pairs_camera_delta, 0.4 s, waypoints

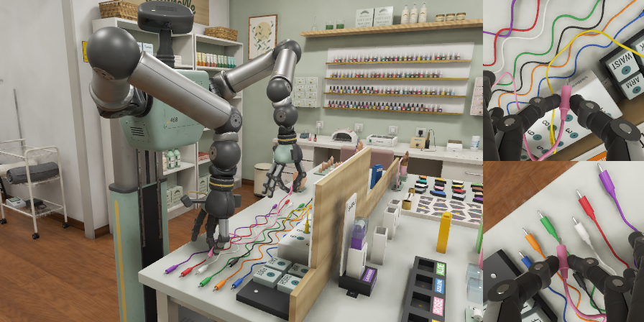R -67 212 828, -12 99 12, -49 -16 86, 5, tips 0 -13 144, 23 78 145, 0 10 146, -23 78 145. L 158 87 1079, 9 98 20, 96 -14 26, 6, tips 0 15 145, 23 -80 144, 0 -9 146, -23 -78 145. Base. Camera 1323, 1 -97 -23

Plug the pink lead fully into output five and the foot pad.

R: position x=+43 y=-4 z=-19 rotation rx=+9.7 ry=+0.1 rz=-11.2 grip=-5 thumb thumb_x=+0 thumb_y=+22 thumb_z=-11 index index_x=+0 index_y=+1 index_z=-1 middle middle_x=+0 middle_y=-34 middle_z=-22 ring ring_x=+0 ring_y=+0 ring_z=+0 | L: position x=+15 y=-3 z=-93 rotation rx=-17.1 ry=-2.2 rz=+0.0 grip=-6 thumb thumb_x=+0 thumb_y=-17 thumb_z=-7 index index_x=+0 index_y=+2 index_z=+1 middle middle_x=+0 middle_y=+24 middle_z=-13 ring ring_x=+0 ring_y=+0 ring_z=+0 | base forward=+0 left=-1 turn_left=+0.0
